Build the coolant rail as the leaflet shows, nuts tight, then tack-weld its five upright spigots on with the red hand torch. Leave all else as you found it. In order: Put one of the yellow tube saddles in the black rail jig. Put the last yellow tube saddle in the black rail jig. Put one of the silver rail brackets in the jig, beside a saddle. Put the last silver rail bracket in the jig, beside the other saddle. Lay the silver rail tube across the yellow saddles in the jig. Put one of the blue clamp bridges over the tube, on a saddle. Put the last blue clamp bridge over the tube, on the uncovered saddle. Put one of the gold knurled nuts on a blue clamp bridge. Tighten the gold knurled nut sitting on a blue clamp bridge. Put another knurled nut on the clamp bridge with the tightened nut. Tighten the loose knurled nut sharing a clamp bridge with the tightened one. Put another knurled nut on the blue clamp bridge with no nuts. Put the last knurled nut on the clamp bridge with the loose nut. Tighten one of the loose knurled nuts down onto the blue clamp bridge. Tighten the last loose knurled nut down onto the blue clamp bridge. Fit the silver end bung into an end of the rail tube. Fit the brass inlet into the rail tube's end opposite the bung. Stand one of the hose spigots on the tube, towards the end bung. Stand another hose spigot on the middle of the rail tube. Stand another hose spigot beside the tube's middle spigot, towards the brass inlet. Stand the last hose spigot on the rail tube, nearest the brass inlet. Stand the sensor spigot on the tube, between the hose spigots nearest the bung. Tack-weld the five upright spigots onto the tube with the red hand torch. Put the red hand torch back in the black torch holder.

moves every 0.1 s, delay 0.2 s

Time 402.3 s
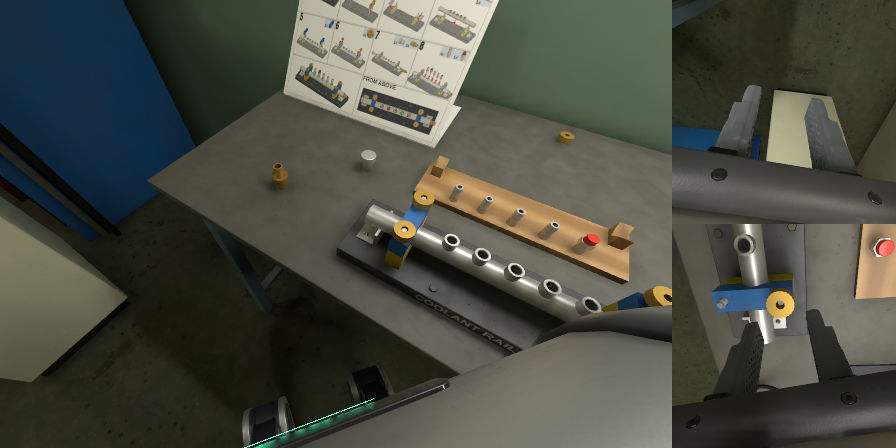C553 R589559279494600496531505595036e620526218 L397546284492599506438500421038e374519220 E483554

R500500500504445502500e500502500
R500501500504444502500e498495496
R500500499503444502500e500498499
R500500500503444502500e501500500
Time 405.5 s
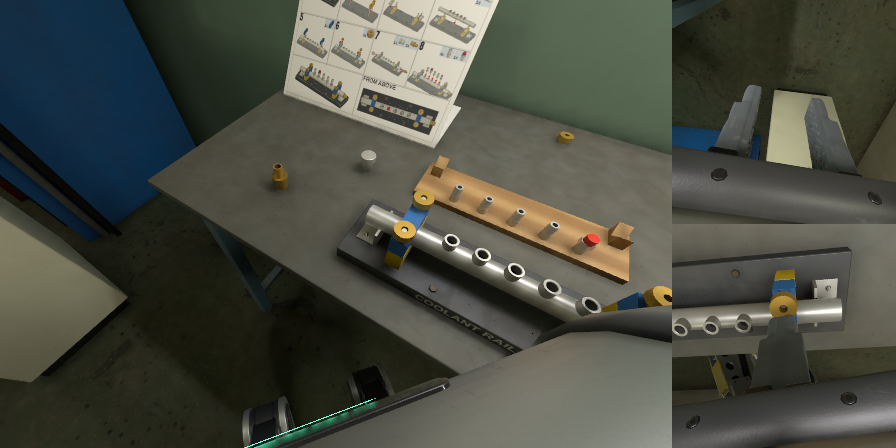C553 R589559279493600496586504449000e616514214 L397546284492599506438500421038e374519220 E483554

R500500500497556498500e499500499
R500500500496556498500e500499500
R500500500496555498500e500499501
R500500500496555498500e501502501
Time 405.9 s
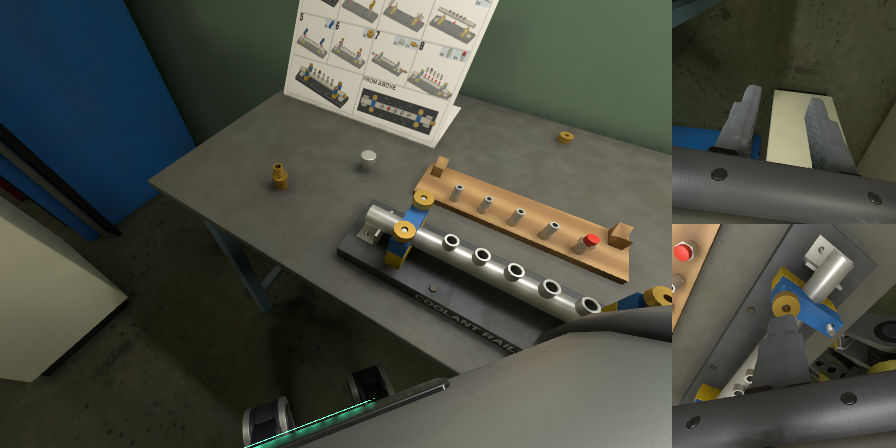C553 R590559279493600497517498401000e616515213 L397546284492599506438500421038e374519220 E483554

R500500500496556498500e498494499
R500500500496552498500e495485497
R500500500498532499500
R500500500500511500500
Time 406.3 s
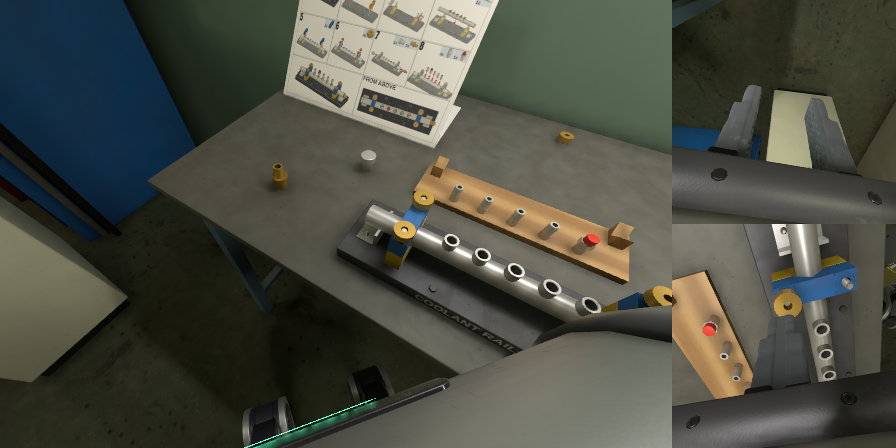C553 R589559279493600496445493417000e616513213 L397546284492599506438500421038e373519220 E483554

R500500500500502500500
hold
hold
hold
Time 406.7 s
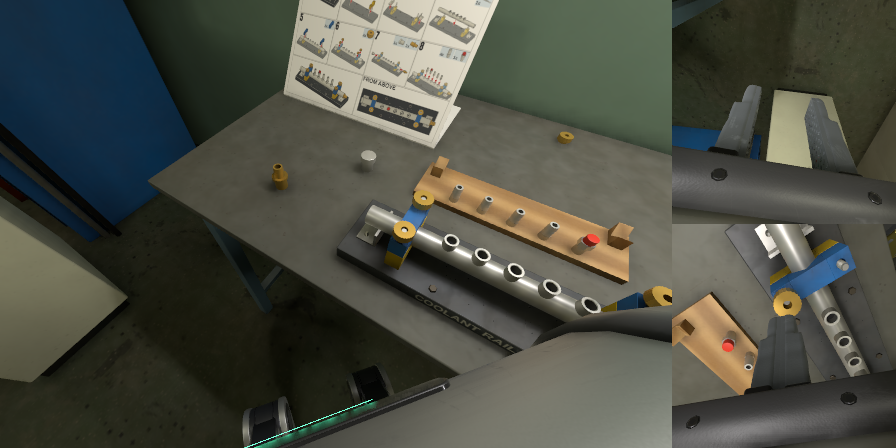C553 R589559279493600496423493436000e614510213 L397546284492599506438500421038e373519220 E483554

hold
R500500500500500500536
hold
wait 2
R500500500501488500500
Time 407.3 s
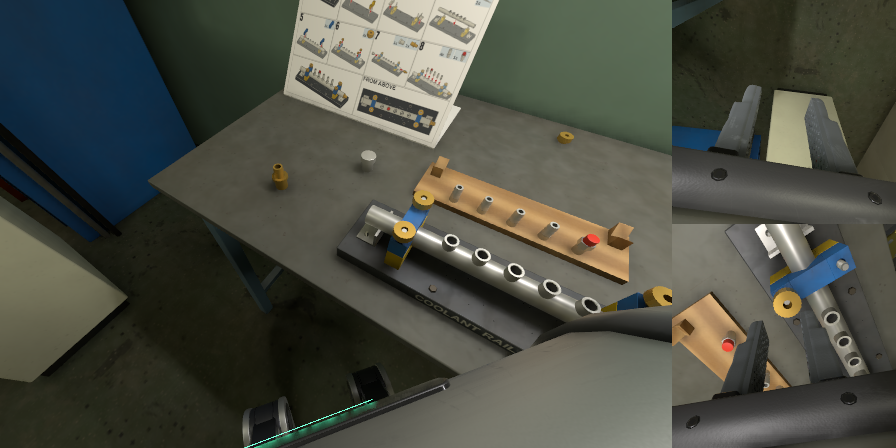C553 R589559279493600496423493436036e614510213 L397546284492599506438500421038e374519220 E483554

R500500500502467501500
R500501500503453502500e509523506
R500501500503449502500
R500500500503449502500
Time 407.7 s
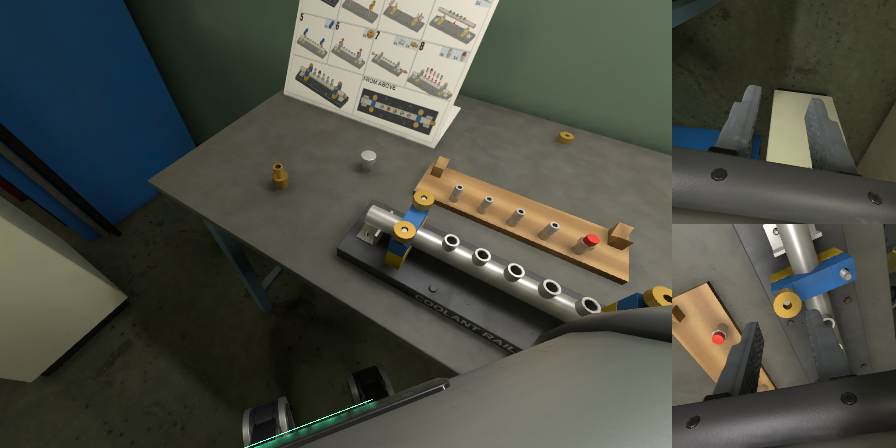C553 R589559279494600496434493425036e615513213 L397546284492599506438500421038e374519220 E483554

R500500500503449502500e507520507
R501500500504449502500
R501500500504449502500
R500500500503449502500e503508505
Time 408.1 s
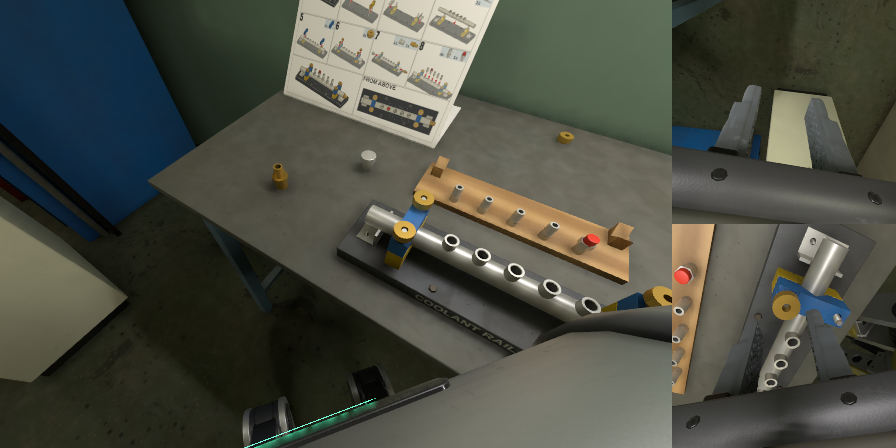C553 R589560279493600496515497401036e619522216 L397546284492599506438500421038e374519220 E483554

R499500500503449501500e501500503
R500500500503461501500e499496498
R500500500501482501500
R500500500500496500464
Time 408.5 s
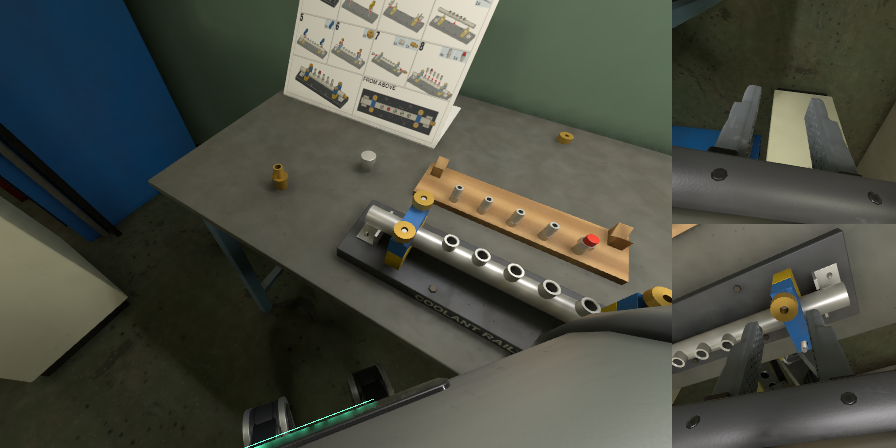C553 R590560279493600496574502433036e620527218 L397546284492599506438500421038e373519220 E483554

hold
R500500500
hold
R500500500499512500500
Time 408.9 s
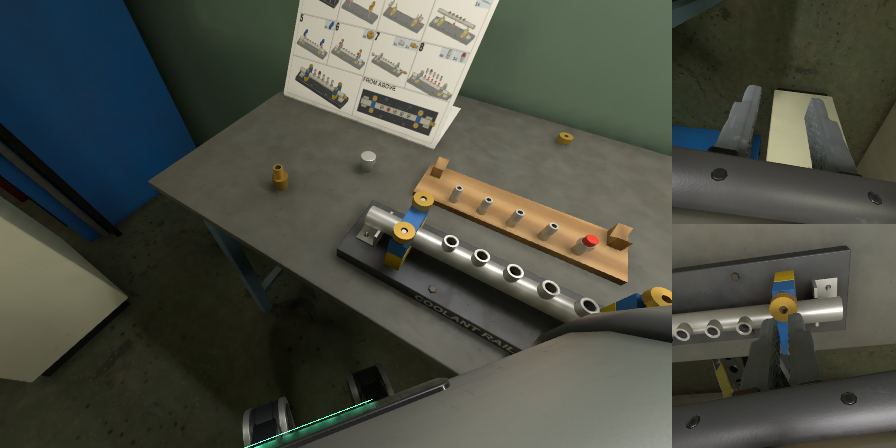C553 R590560279494600496589504455000e620526218 L397547284492599506438500421038e373519220 E483554

R500500500498533499500
R500500500497546498500
R500500500497550498500e493480492
R500500500497551498500
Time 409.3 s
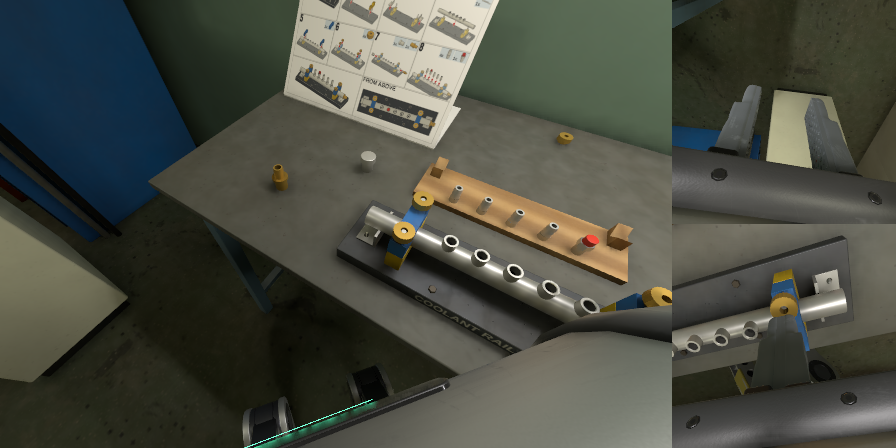C553 R590560279493600496576502435000e619523217 L397547284492599506438500421038e373519220 E483554

R500500500497551498500e495488495
R500500500497550498500e498495498
R500500500497550499500e500502499
R500500500497551499500e498497499
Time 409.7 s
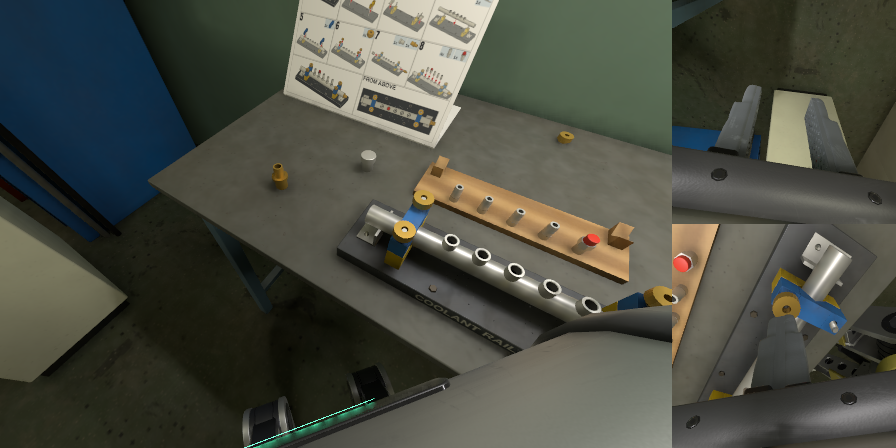C553 R590559279494600496508497400000e616514214 L397546284492599506438500421038e374519220 E483554

R500500500496551498500
R500500500497539498500e494484498
R500500500499518499500
R500500500
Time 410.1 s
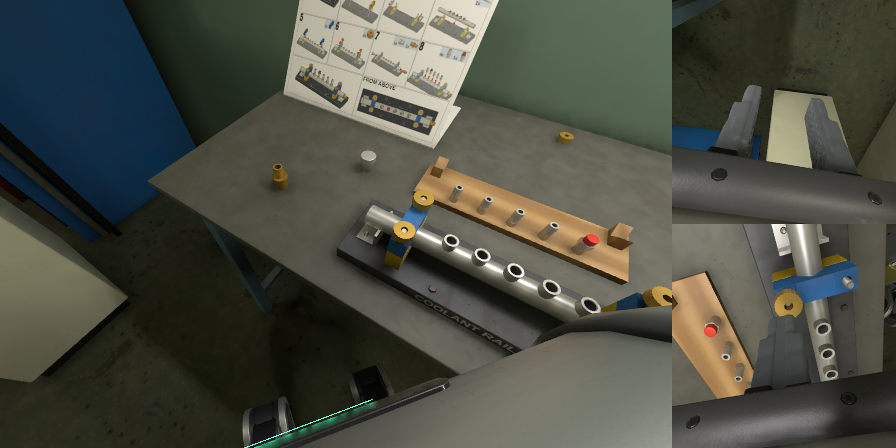C553 R590560279493600496436493423000e615511213 L397546284492599506438500421038e373519220 E483554

hold
R500500500500500500500
R501501504500498500540
R504504512500495499540
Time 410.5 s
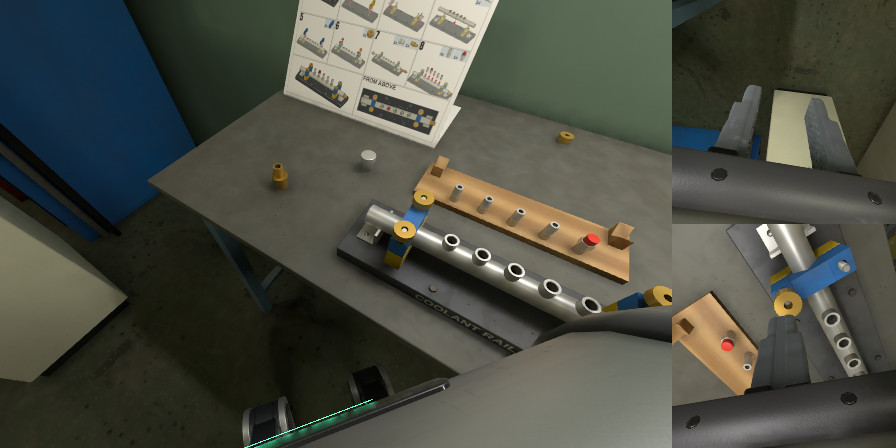C553 R590560279494600496425493435000e614510213 L397546284492599506438500421038e374519220 E483554

R509507523500491497527
R514510536500486495500
R517512545500483494500e521502552
R519513551500480493500e519508556
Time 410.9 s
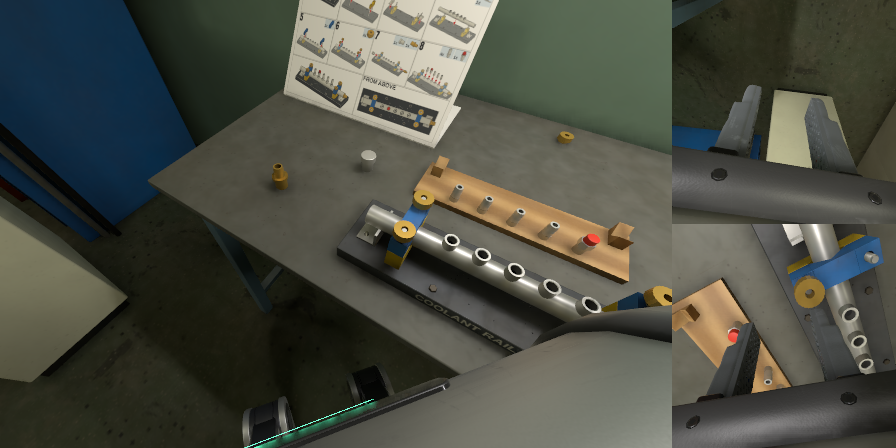C553 R592561285496600496430494429043e618509219 L397546284492599506438500421038e374519220 E483554

R521514555500479492500
R522514556501479492500
R522514556501479492500
R521514556501478492500
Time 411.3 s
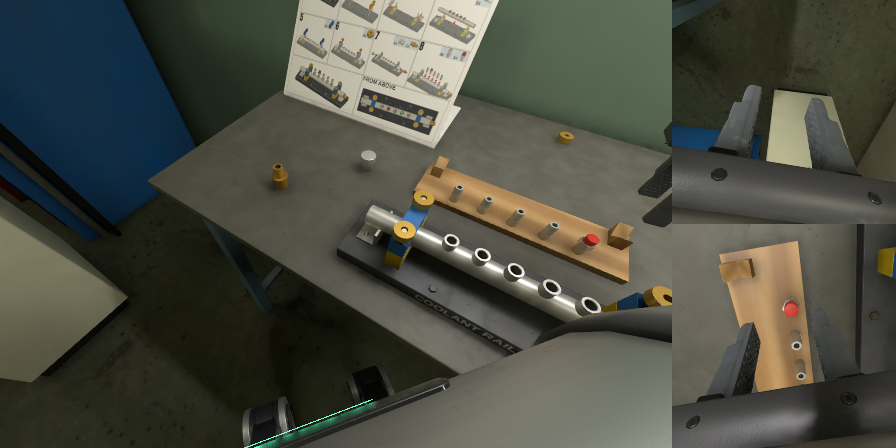C553 R600567307507600496453500412043e625511244 L397546284492599506438500421038e373519220 E483554

R521514557501478492500
R521513556500478492500
R521513556500478492500
R522513557501479492500
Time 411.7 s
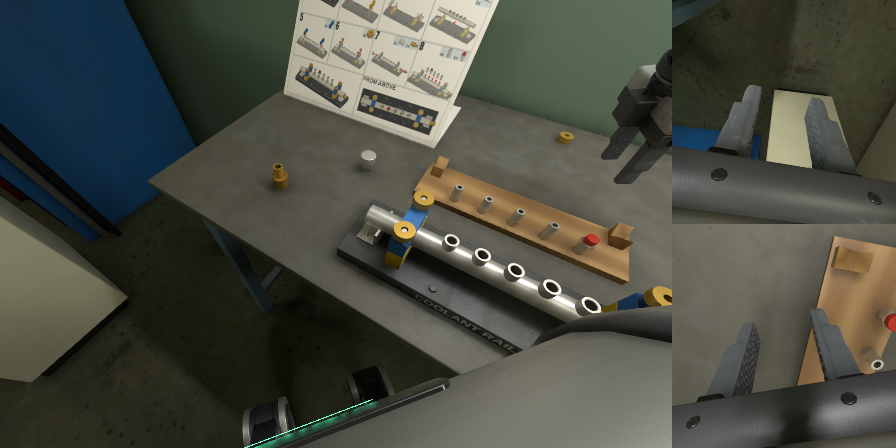C553 R609574332519598500484503401043e626519265 L397546284492599506438500421038e374519220 E483554

R522513557501479492500
R521513557501478492500
R519512555501479493500
R518510550501481493500
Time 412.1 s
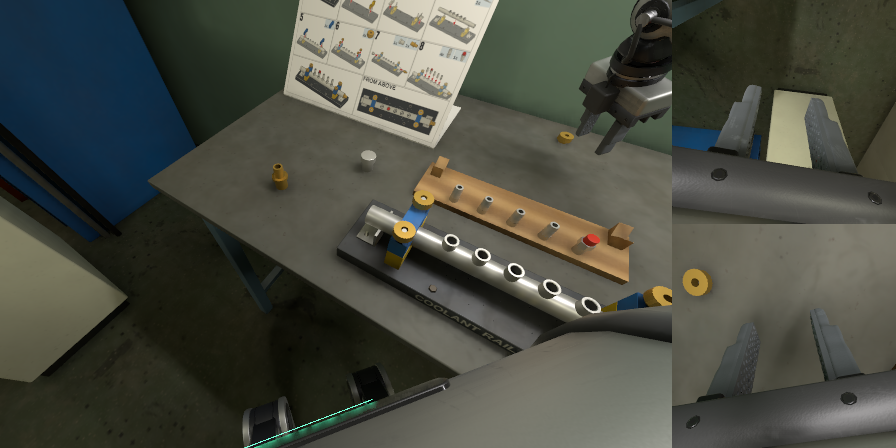C553 R618580357529596507517502401043e621531283 L397546284492599506438500421038e373519220 E483554

R514510538501486494500
R508512522501492497500e489504513
R504509510502496498500
R502503504
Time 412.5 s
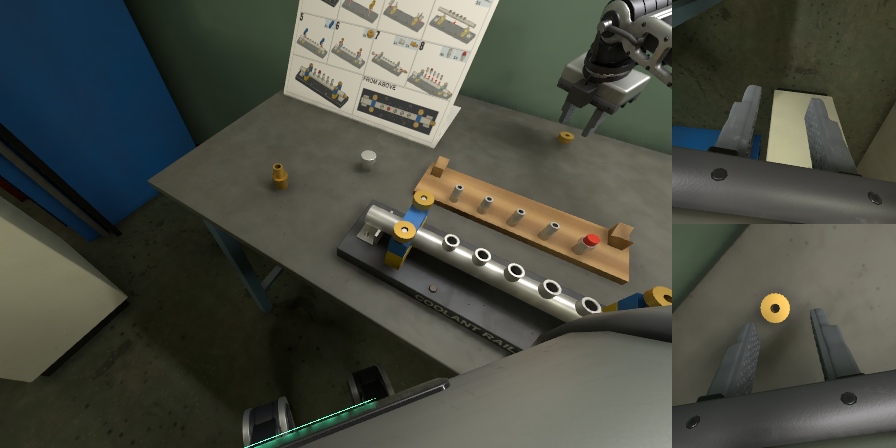C553 R626586379534593516544499410043e611539297 L397546284492599506438500421038e374519220 E483554

R501501501
hold
hold
R503507502
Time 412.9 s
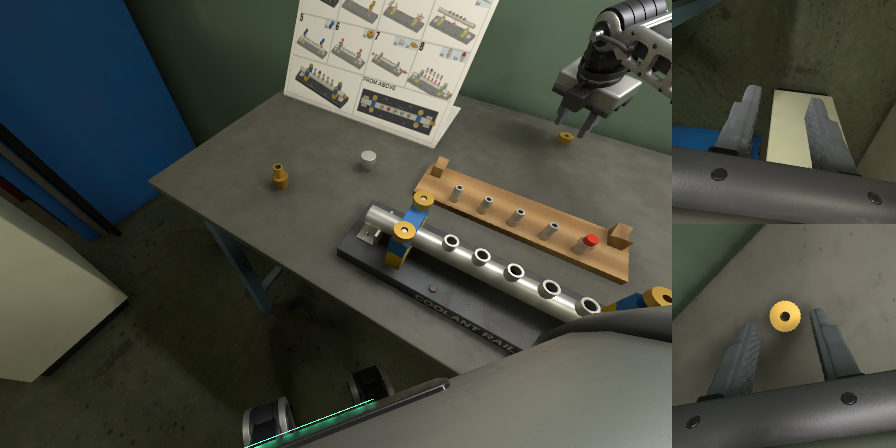C553 R626588380535592518546500411043e610540298 L397546284492599506438500421038e374519220 E483554

R505515503
R505518503
R504516502
R501510501
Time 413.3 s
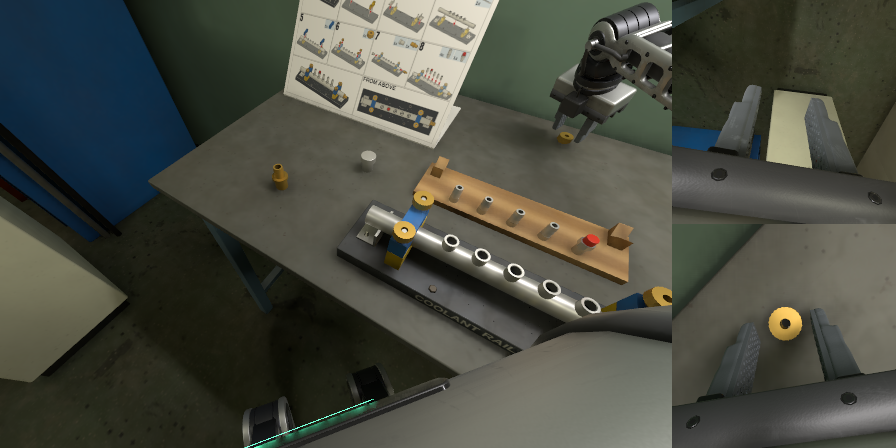C553 R628593381535592518546500411043e610541299 L397546284492599506438500421038e373519220 E483554

hold
hold
R501499500500500500460
R501499500500500500460
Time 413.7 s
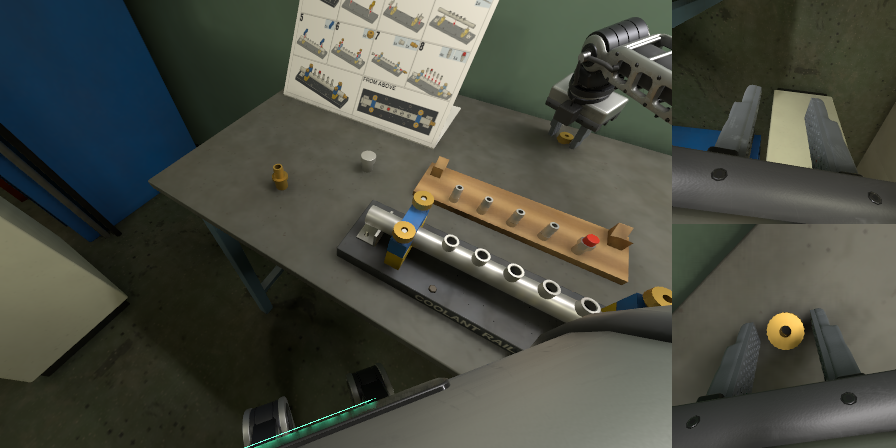C553 R628596382535592518546500411043e609542300 L397546284492599506438500421038e374519220 E483554

R500500500500500500463
hold
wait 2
R500491500
R498482499499498501500
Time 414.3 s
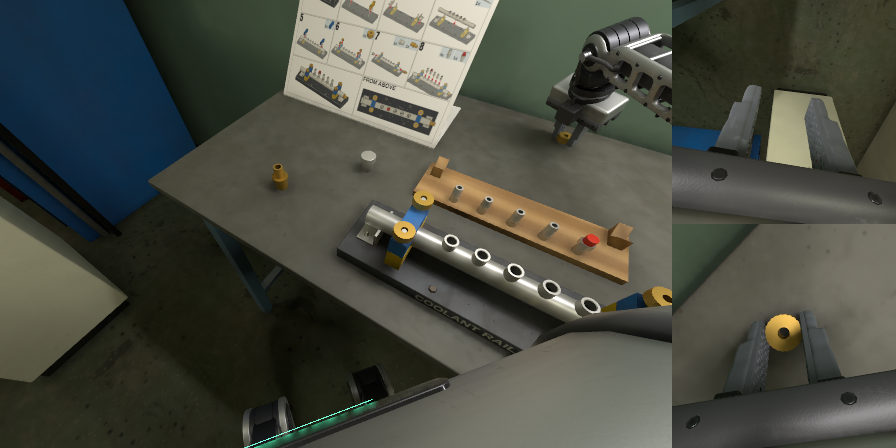C553 R629596382535592518546500411027e609542300 L397546284492599506438500421038e373519220 E483554

R492477496498489501500
R486478493497479500500
R482482490496473500500
R479487488495470501500
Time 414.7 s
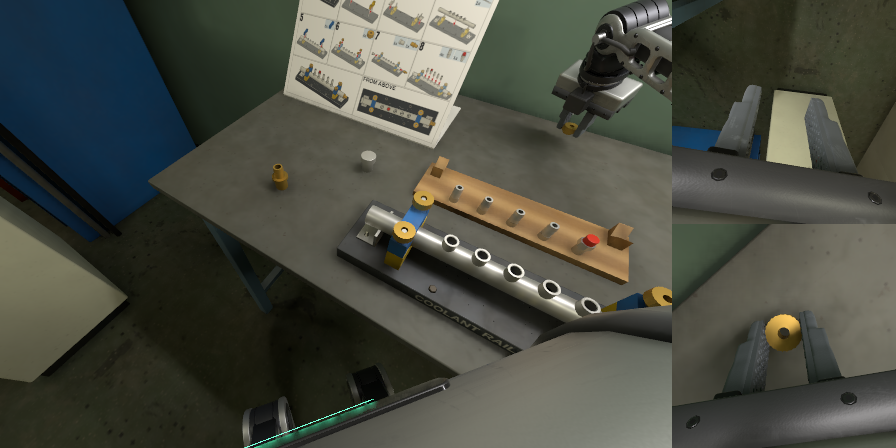C553 R626588380532593520556499417027e610540298 L397546284492599506438500421038e373519220 E483554

R478489488495468501500
R478489488495468501500
R478488487495469501500
R478488487495469501500
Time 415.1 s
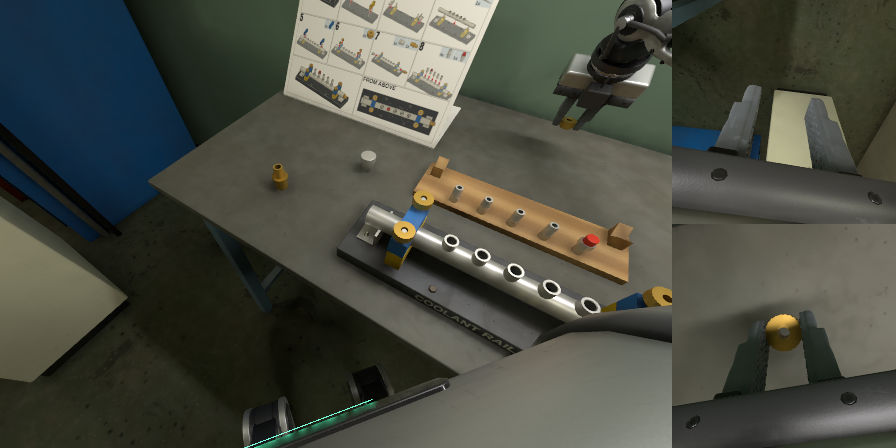C553 R617582375521594526588494452027e616535290 L397546284492599506438500421038e373519220 E483554

R478488487495468501500
R478489487495468501500
R478489486495469500500
R478488486496469500500
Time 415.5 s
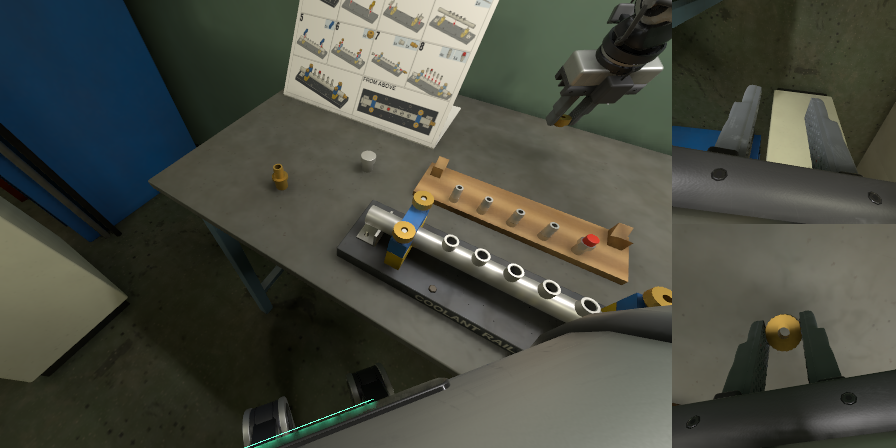C553 R608578370509596526600493493027e620532286 L397546284492599506438500421038e373519220 E483554

R479488486496468499500
R479488486496468499500
R479488486497469498500
R479488486497469498500
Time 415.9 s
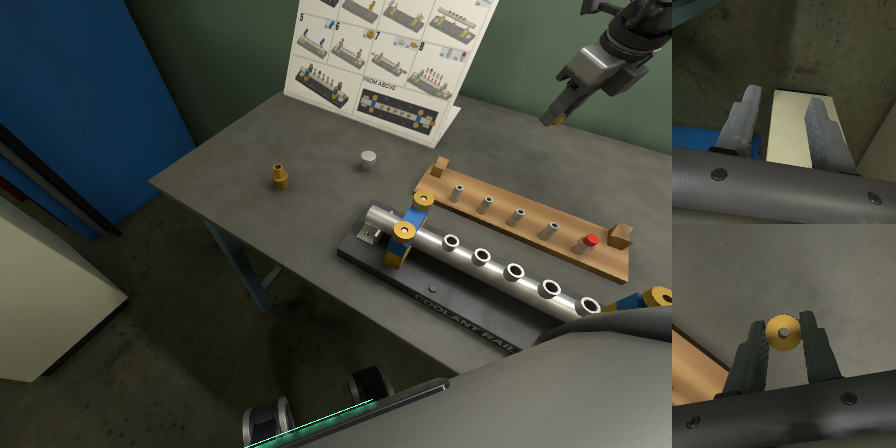C553 R597572363497598520588493547027e620530284 L397546284492599506438500421038e373519220 E483554

R480488486497468498500
R480488487497468497500
R480488486498469497500
R480488486499469497500
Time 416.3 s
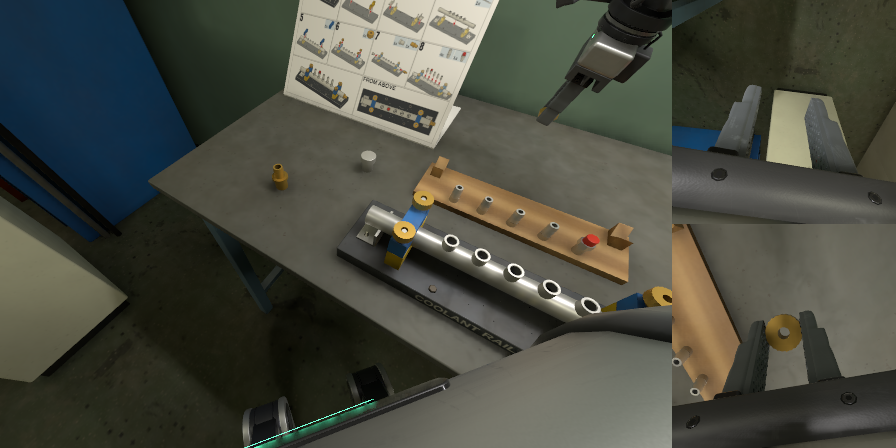C553 R588566357492599513555494583027e620530285 L397546284492599506438500421038e373519220 E483554

R480488486499468496500
R480488486499468496500
R481488487500469496500
R481488487501469496500e496499508
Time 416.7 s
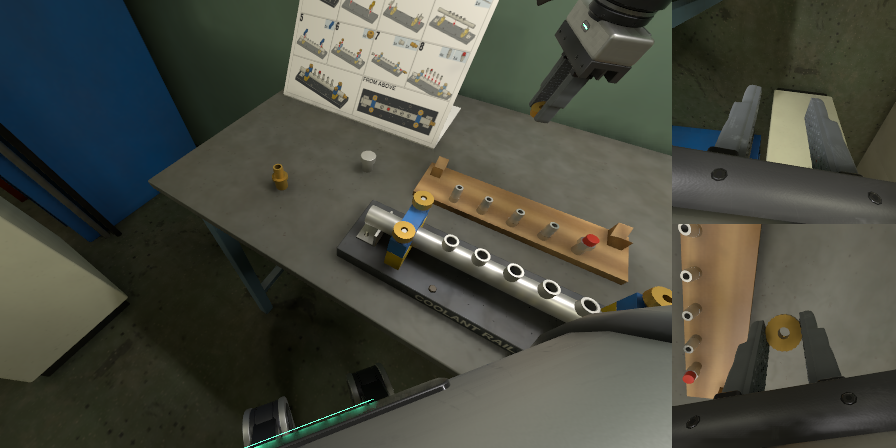C553 R579561350493599507509493599027e618531288 L397546284492599506438500421038e373519220 E483554

R481488487501469496500e495497509
R481488487501469495500
R481489487501469495500
R481488488501469496500
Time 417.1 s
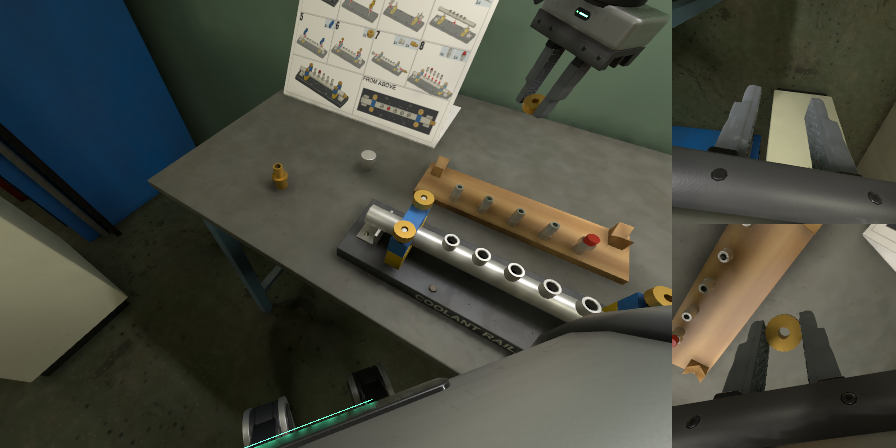C553 R571555344496600506461493592027e616531291 L397546284492599506438500421038e374519220 E483554

R481488488501469496500e493494511
R481488488501469495500e495488508 Le500500500
R483489488501471496500e495486506 Le500500500
R484490489500474497500e495488505
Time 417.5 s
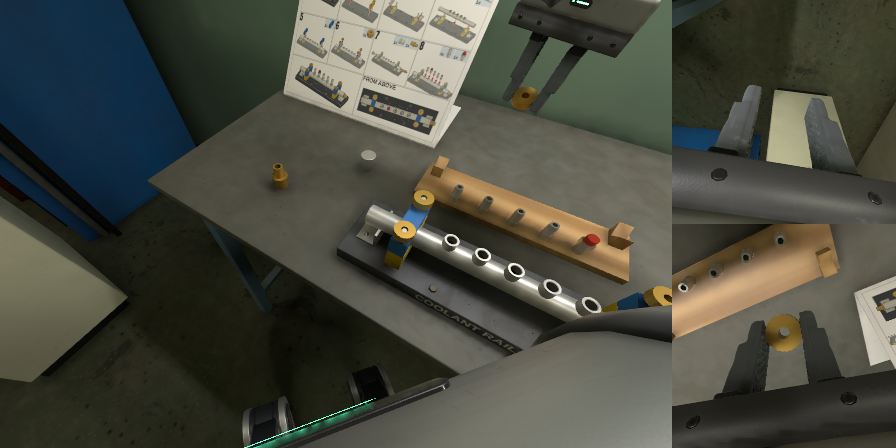C553 R562550339501600508422496563027e613530296 L397546284492599506438500421038e374519220 E483554

R488493492500481497500e496491505
R492495495501488498500e498496503
R496498498500494500500e499498501
R499499500500498500500
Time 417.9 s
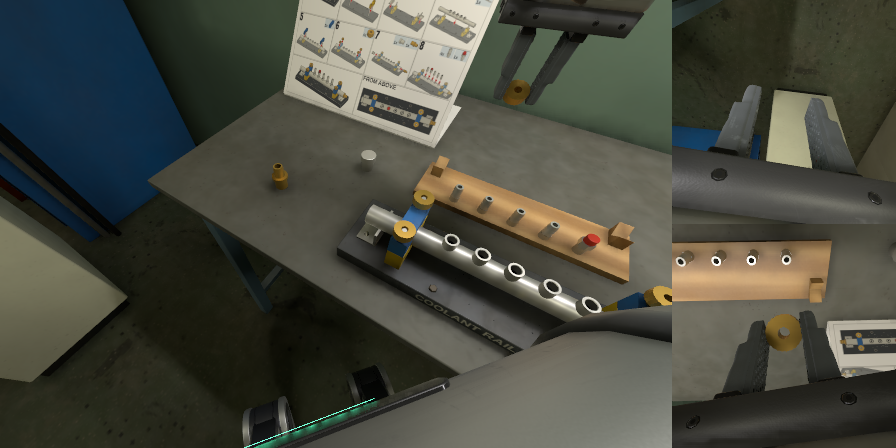C553 R556546334503600509405500532027e611525298 L397546284492599506438500421038e374519220 E483554

hold
hold
hold
B500500495
B500500487
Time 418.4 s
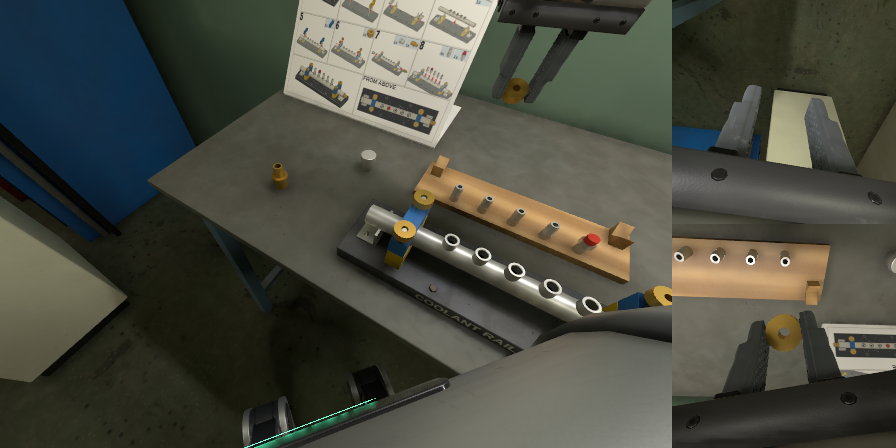C553 R556546334503599510404500529027e611524299 L397546284492599506438500421038e374519220 E483554

B500500478
R501500500 B500500469
L501500501 B500500461
B500500453
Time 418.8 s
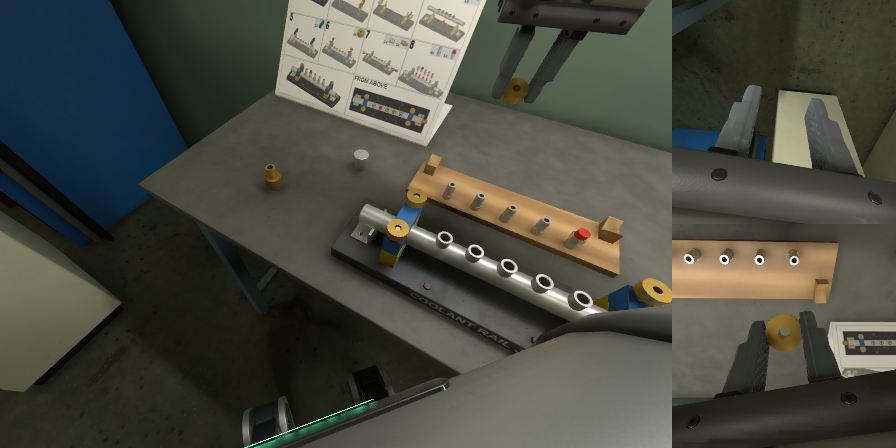C553 R556546334503599510404500529027e612524298 L397546284492599506438500421038e374519222 E483554

B500500446
R501500499 B500500439
B500500434
B500500429
